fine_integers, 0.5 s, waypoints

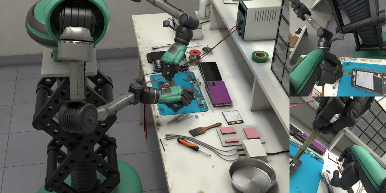R 398 -94 815, 62 1 -79, 79 2 62, 16, tips 17 25 106, 17 68 107, 6 44 74, -10 41 66, -21 39 60. L 350 7 890, 7 -4 -100, 78 63 3, 5, tips 15 -38 124, 23 -57 125, 6 -57 124, -10 -43 56, -22 -42 51. Base. Camera 75 -1509 1888, 9 81 -58, 99 -12 -1
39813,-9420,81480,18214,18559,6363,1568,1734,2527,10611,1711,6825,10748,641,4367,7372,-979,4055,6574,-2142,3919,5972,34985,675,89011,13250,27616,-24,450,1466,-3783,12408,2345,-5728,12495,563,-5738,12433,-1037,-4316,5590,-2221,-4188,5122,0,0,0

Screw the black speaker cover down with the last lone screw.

39841,-9426,81463,18217,18565,6365,1564,1737,2477,10673,1729,6829,10792,642,4370,7384,-980,4058,6586,-2130,3936,5950,35054,775,88809,15718,26370,-131,0,1638,-4790,12102,2278,-5147,12296,560,-5285,12258,-1046,-4327,5549,-2180,-4193,5136,-15,1,1
